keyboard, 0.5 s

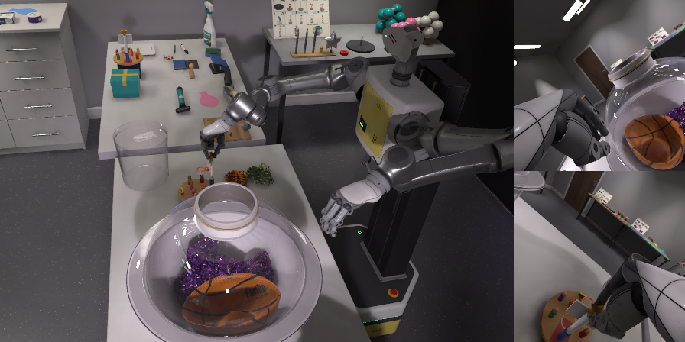R -122 1031 1392, -7 100 -1, -94 -7 -32, 0, tips 17 38 134, 18 61 135, 7 48 68, -11 47 60. L 225 807 810, -35 91 -23, 76 42 49, 8, tips 17 -38 134, 25 -62 136, 7 -63 135, -12 -64 131. Base. Camera 1204, 3 62 78, 100 -5 0

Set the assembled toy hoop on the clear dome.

R> z11 thumb -1 -8 1 index -1 9 0 middle 0 -1 8 ring 1 -3 10
